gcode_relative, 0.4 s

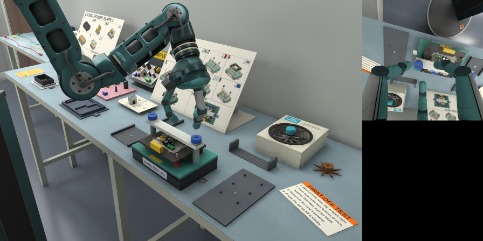R 418 83 194, 0 0 -100, -48 88 0, 55, tips 0 -36 152, 32 18 153, -30 18 152. Base. Camera 427 -644 567, -4 88 -46, 100 4 -1

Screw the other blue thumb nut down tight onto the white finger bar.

M2
